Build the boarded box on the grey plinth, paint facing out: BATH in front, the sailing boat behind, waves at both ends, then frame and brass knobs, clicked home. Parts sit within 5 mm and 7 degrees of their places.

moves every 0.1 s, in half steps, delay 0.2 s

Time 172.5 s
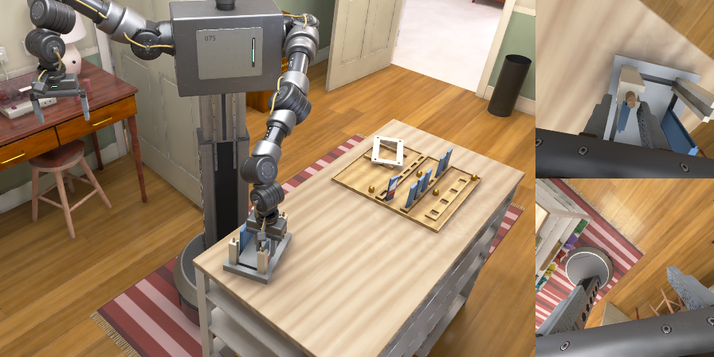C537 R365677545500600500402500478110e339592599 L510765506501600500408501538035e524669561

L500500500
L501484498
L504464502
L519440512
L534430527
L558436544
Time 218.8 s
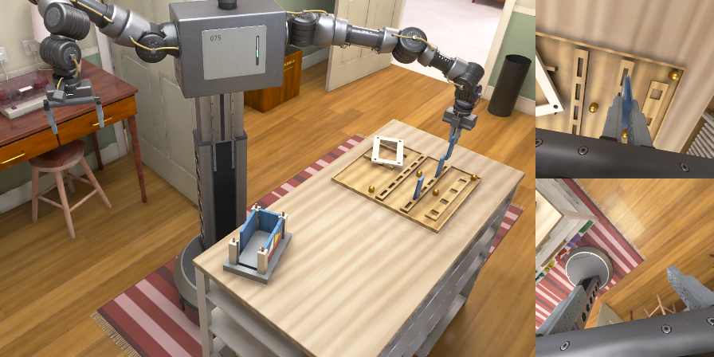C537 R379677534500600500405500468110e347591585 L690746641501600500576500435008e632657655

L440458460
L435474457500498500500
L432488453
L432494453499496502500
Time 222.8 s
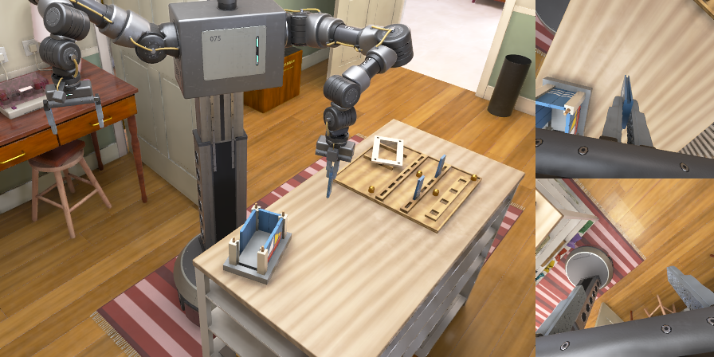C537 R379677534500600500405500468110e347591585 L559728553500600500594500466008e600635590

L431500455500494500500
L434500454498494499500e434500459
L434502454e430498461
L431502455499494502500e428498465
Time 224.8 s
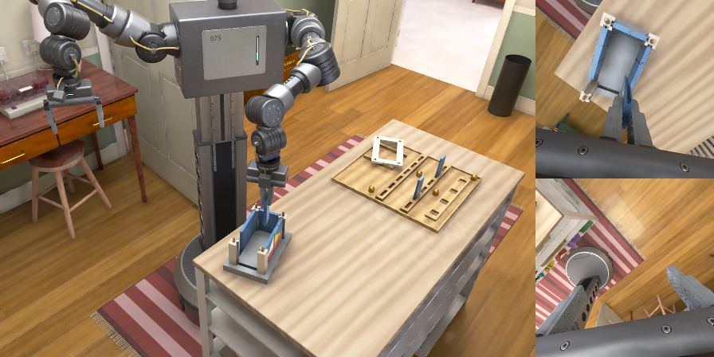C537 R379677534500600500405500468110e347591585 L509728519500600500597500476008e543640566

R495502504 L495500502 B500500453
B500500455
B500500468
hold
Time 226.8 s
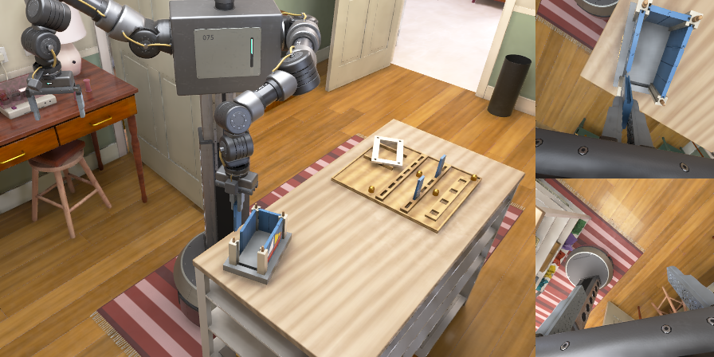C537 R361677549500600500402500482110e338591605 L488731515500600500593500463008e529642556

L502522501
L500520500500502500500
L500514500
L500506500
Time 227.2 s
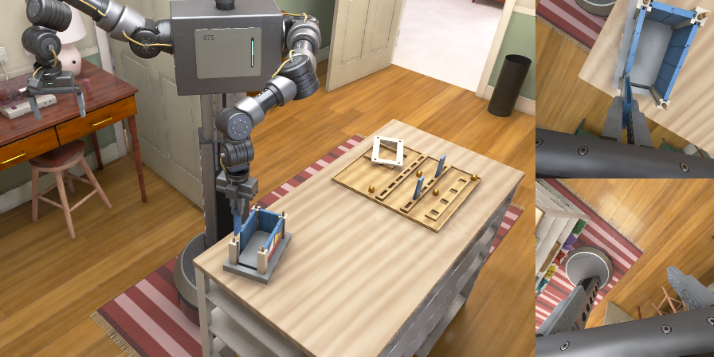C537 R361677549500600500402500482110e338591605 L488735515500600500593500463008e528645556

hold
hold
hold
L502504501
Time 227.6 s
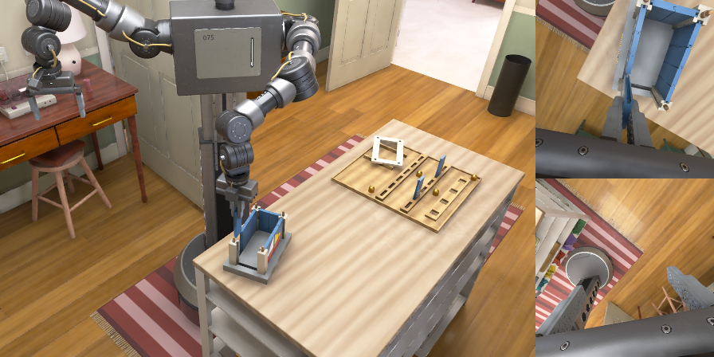C537 R361677549500600500402500482110e338591605 L488737515500600500592500462008e528647556

L503506499
L503510499
L501512498
L500516500
L499516502
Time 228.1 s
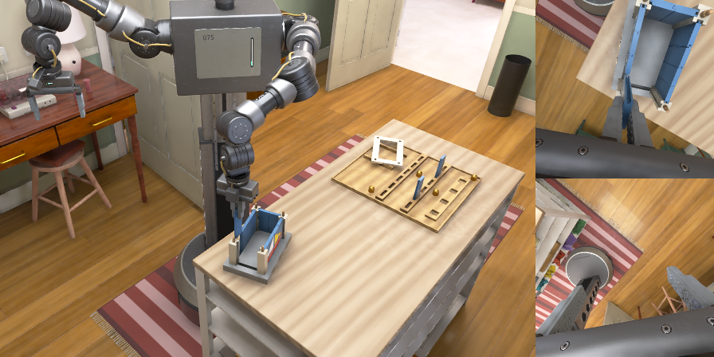C537 R361677549500600500402500482110e338591605 L488738515500600500592500462008e528647556

L501512503
hold
hold
L500502500
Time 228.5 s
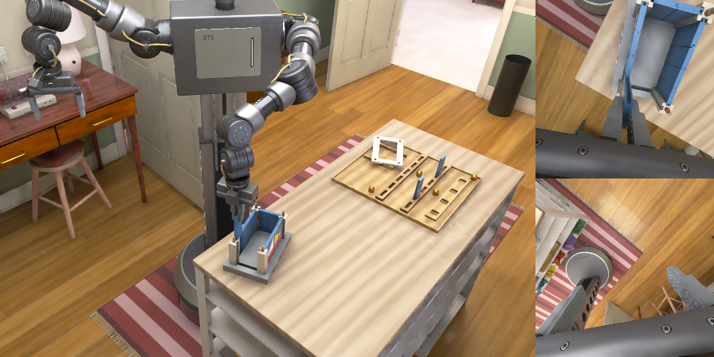C537 R361677549500600500402500482110e338591605 L488740515500600500592500462008e528649556

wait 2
L500522500
L500542500500498500500
L500564500
L500572500
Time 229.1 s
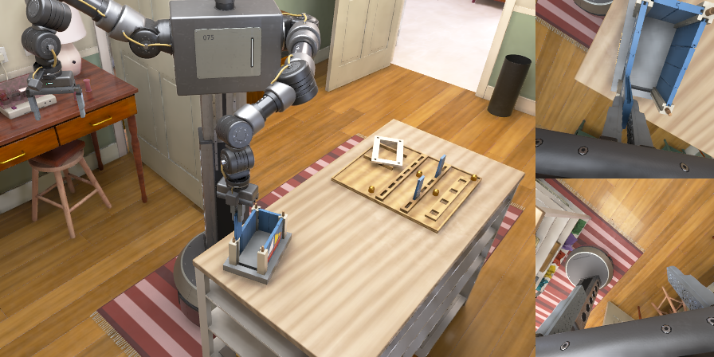C537 R361677549500600500402500482110e338591605 L488740514500600500592500462008e528650556

L500564500
L500548500498500499500
L500538500
L499536502
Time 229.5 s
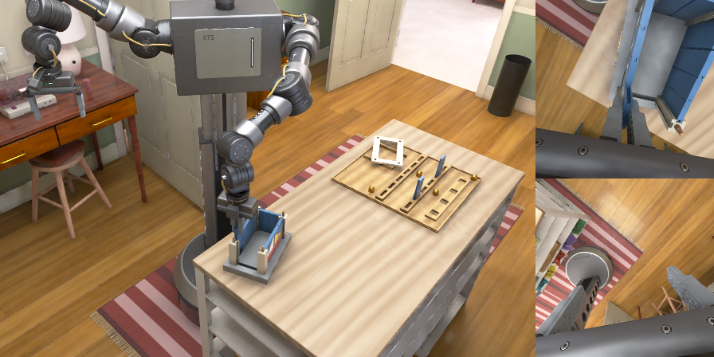C537 R361677549500600500402500482110e338591605 L488754515500600501593500463008e525659557

L500534500
L500530500
L501524498
L502518501
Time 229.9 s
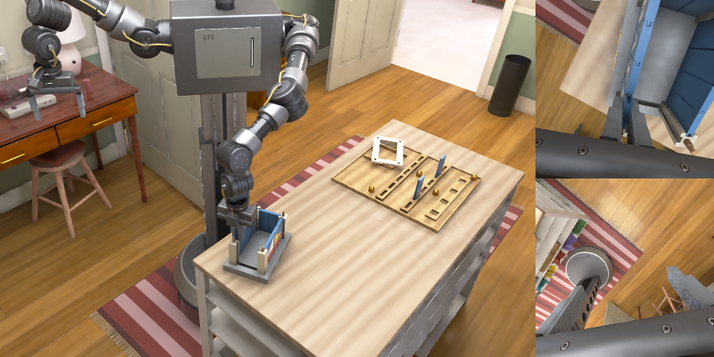C537 R361677549500600500402500482110e338591605 L488761515500600500593500463008e522665558

hold
hold
L500504500
hold
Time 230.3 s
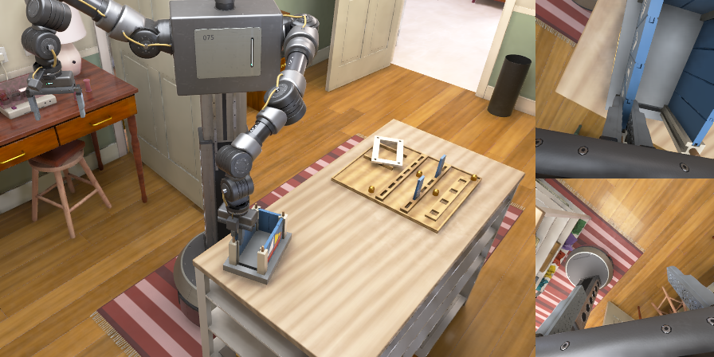C537 R361677549500600500402500482110e338591605 L488764515500600500593500463008e521667559

hold
L500504500500500500527
hold
hold
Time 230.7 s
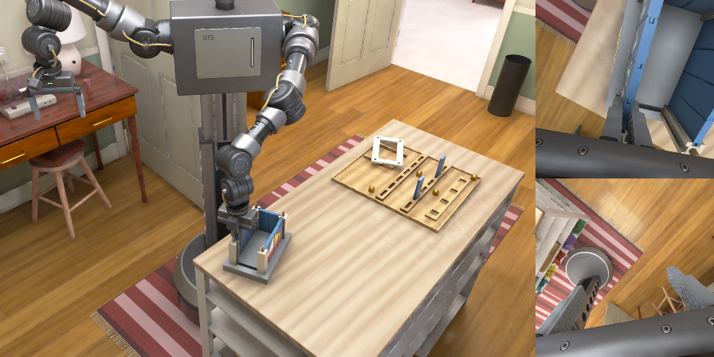C537 R361677549500600500402500482110e338591605 L488764515500600500593500463008e521667559

hold
hold
hold
hold
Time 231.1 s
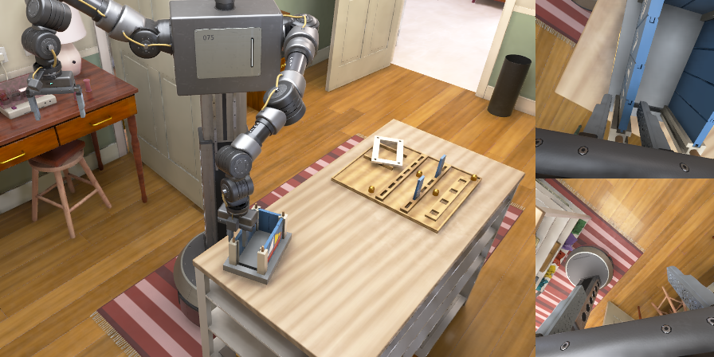C537 R361677549500600500402500482110e338591605 L488765515500600500593500463035e521667559

hold
L500492500
L500472500e513468493
L512448504e538448488
L530430516e565434480
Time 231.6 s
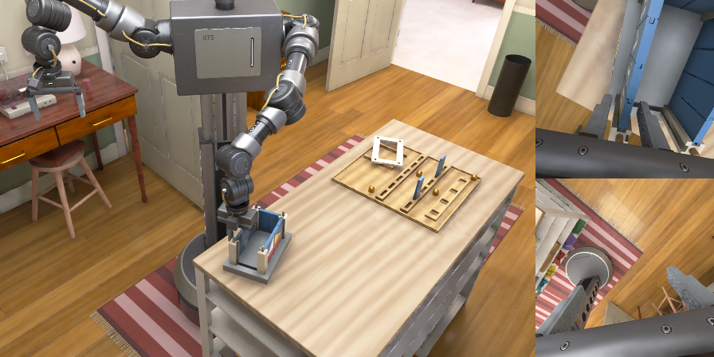C537 R361677549500600500402500482110e338591605 L488763515500600500593500463035e521667559

L556430527
L581444540500502500500
L599464547502504501500
L606480551502504501500
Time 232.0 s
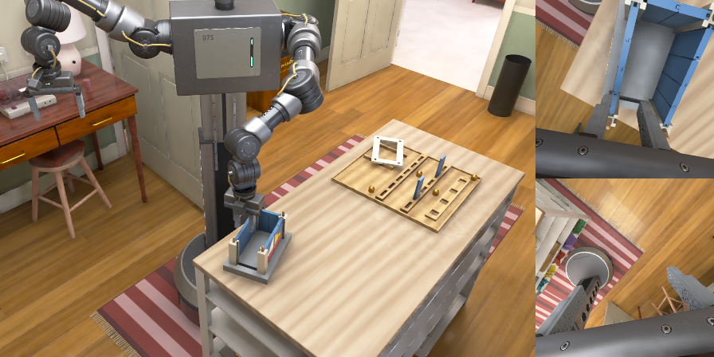C537 R361677549500600500402500482110e338591605 L493752517501600499593499463035e533656556

Re503498499 L606492553502506501500e619476519
L605500555502506501500e612476527
L606502553501508498500e609482530
L606502553501508498500e607492538
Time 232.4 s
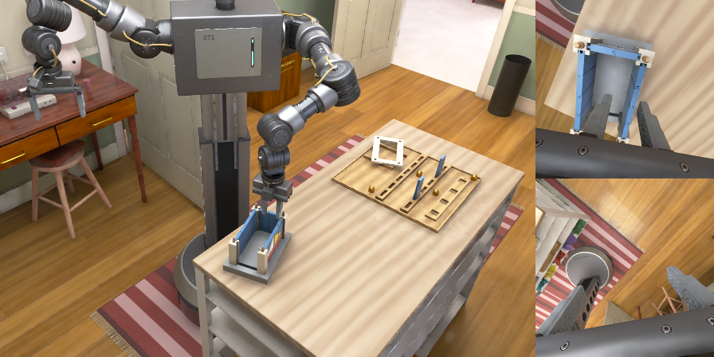C537 R362677549500600500402500482110e338591605 L513746527500600499592500460035e558650557

L607504554502508501500e605488546
L608502552502508501500e598484551
L606502551500508500500
L606502553501508498500
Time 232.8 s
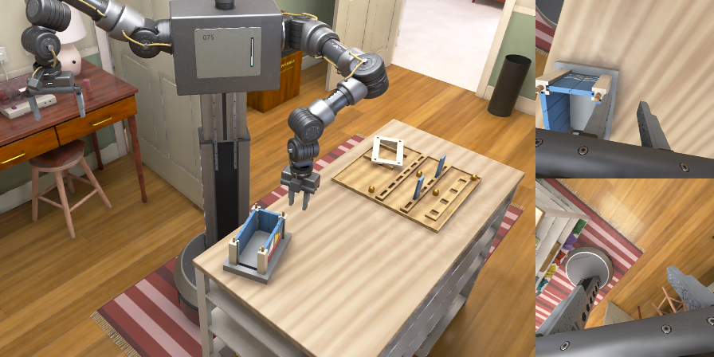C537 R361677549500600500402500482110e338591605 L535746537500600500589500455035e580647565

L604502552500508500500
L606502553500508500500
L606502553500508500500
L606502551500510500500e571486580
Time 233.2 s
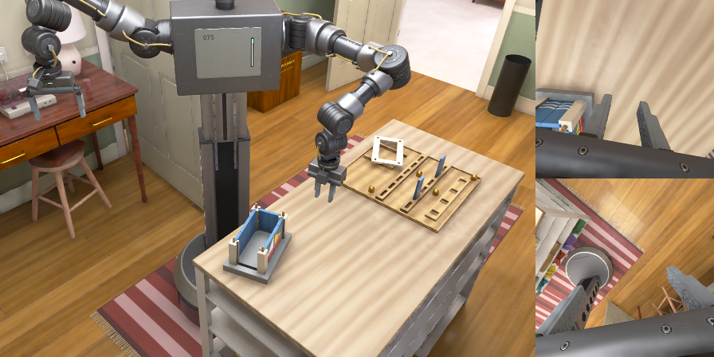C537 R361677549500600500402500482110e338591605 L559746549500600500586500449035e599646577

L606504553501510498500
L606502553501508498500e566504593
L604502552500508500500e563516600
L607504554502508501500e553510598
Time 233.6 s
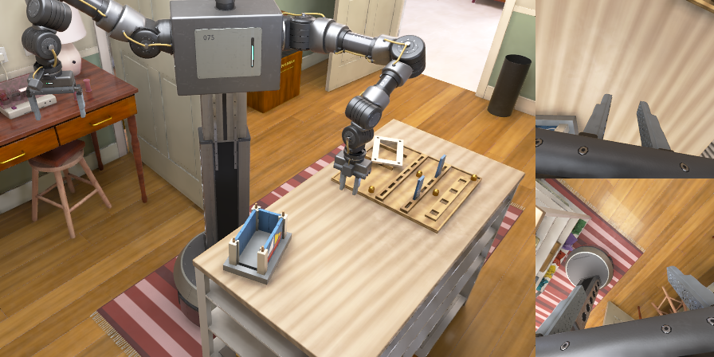C537 R361677549500600500402500482110e338591605 L580746559500600500583499444035e614644594

L607502554500508500500
L606502551500508500500
L606502551501508498500
L606502551501508498500
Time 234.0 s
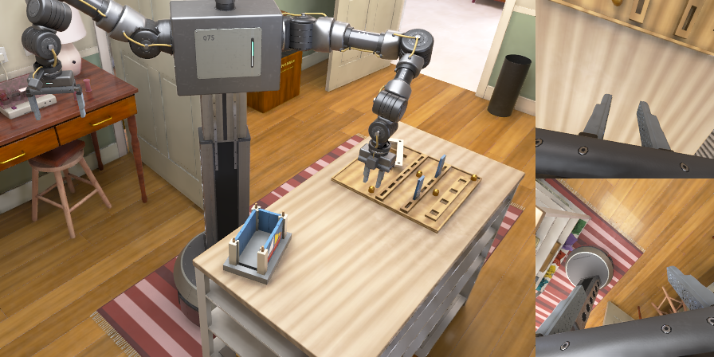C537 R361677549500600500402500482110e338591605 L601746570500600500579500439035e625646614

L604502552500508500500
L606502553500508500500
L606502553500508500500
L606504551501508498500
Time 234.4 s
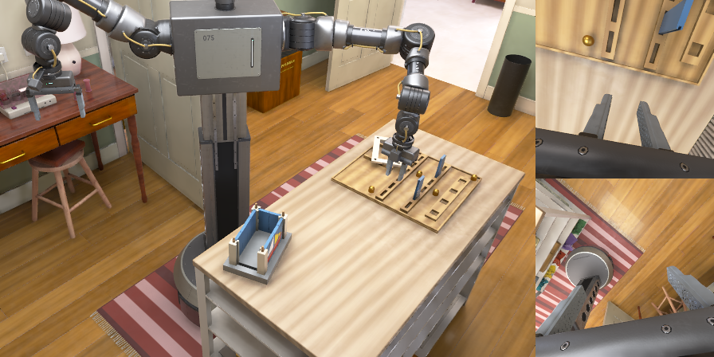C537 R361677549500600500402500482110e338591605 L622746580499600500576500435035e631647631

L605504550501508498500
L605502550499508497500
L604502552498508499500
L606502553500508500500
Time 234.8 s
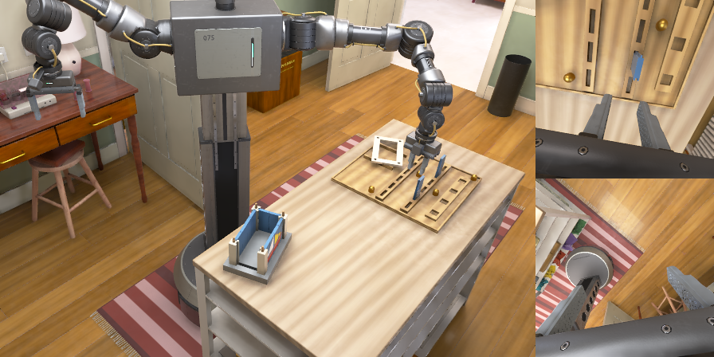C537 R361677549500600500402500482110e338591605 L644746591499600500572501431035e632649642

L606502553501506498500
L603502549501504498500
L585504540
L564502529
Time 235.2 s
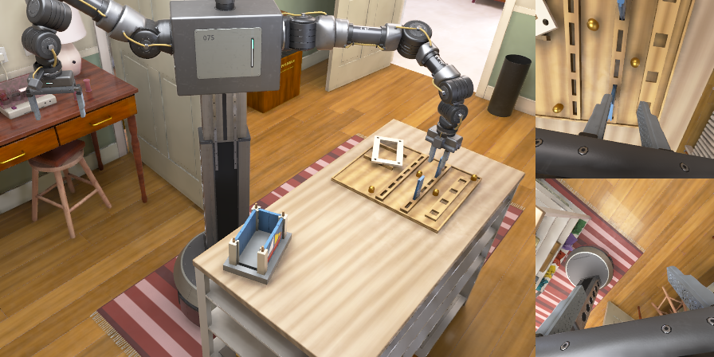C537 R361677549500600500402500482110e338591605 L665746601499600500569500428035e633650646

L538502518
hold
L504502502
hold
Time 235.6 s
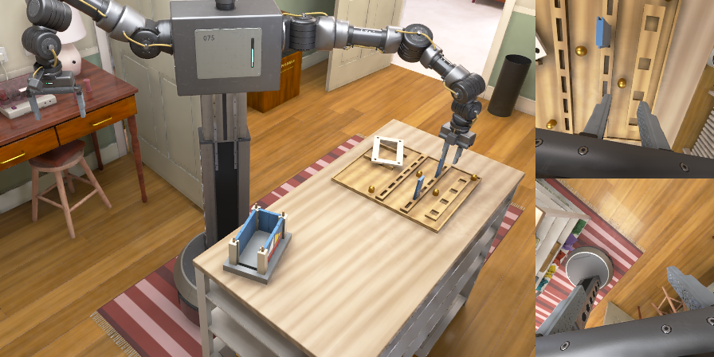C537 R361677549500600500402500482110e338591605 L676746607500600500568500427035e632651642

hold
L500502500 B500500501
B500500511
B500500527
R503502499 L502504505 B500500539
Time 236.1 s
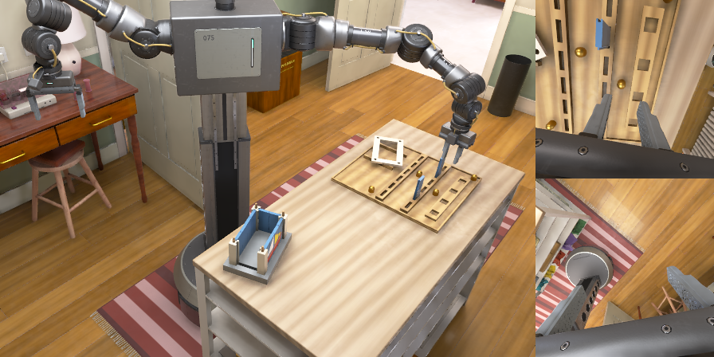C537 R361677549500600500402500482110e338591605 L676746607500600500568500427035e632652641

B500500538
B500500525
L499502497
R493504501 L497498494
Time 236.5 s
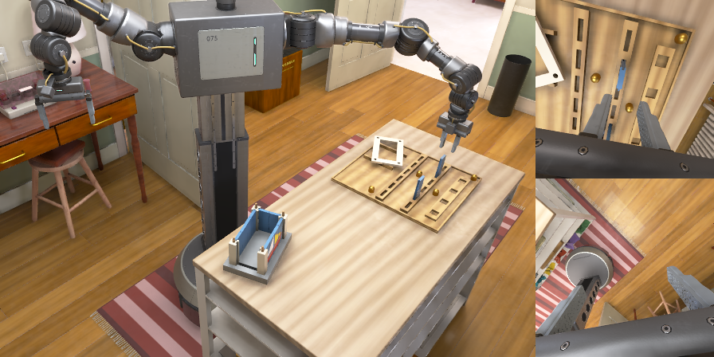C537 R373677539500600500404500473110e343591592 L680746628500600500575500434035e633652658

hold
hold
hold
hold
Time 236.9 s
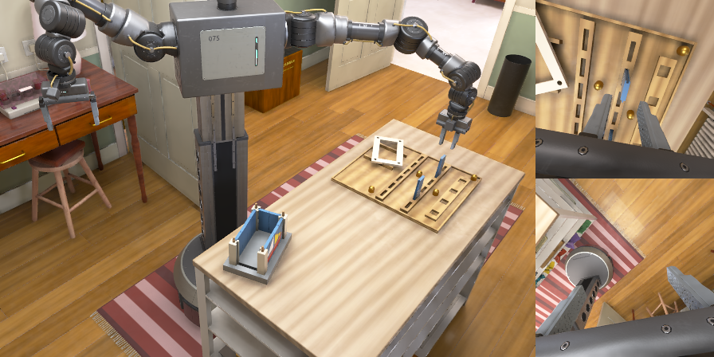C537 R374677537500600500404500471110e344591590 L681746630500600500576500435035e633652660

hold
hold
hold
L496514498
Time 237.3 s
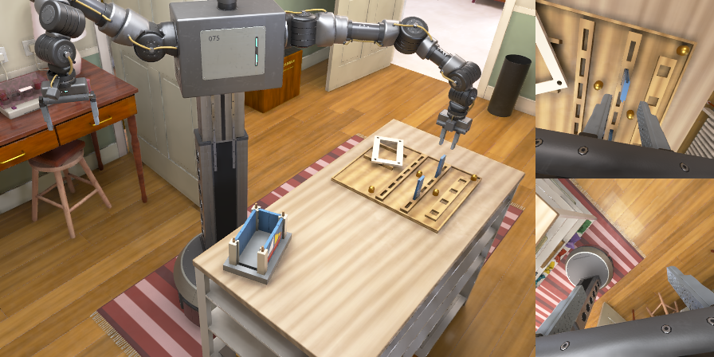C537 R374677538500600500404500471110e344591590 L681746630500600500576500435035e633652659

L496532498
L499550497
L501558498500502500500
L501562498
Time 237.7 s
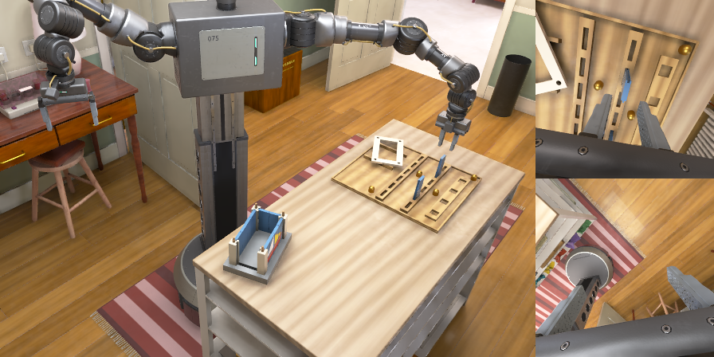C537 R374677537500600500404500471110e344591590 L680749630500600500576500435035e633653659

L500560500
L498550499
L499538502
L500522500
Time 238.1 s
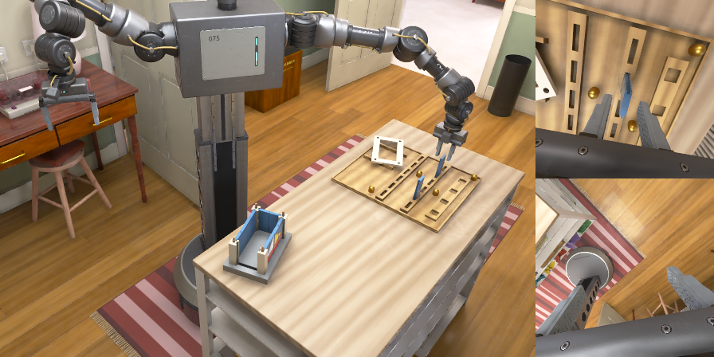C537 R374677537500600500404500471110e344591590 L680760629500600500576500435035e632658654

hold
hold
L500500500500500500465
hold
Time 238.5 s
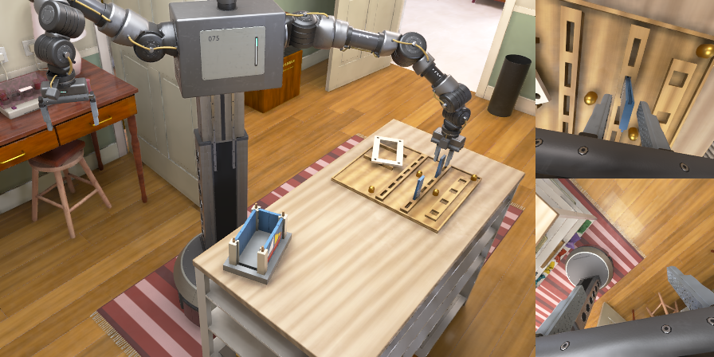C537 R374677537500600500404500471110e344591590 L680765630500600500576500435035e632662652

hold
hold
hold
hold
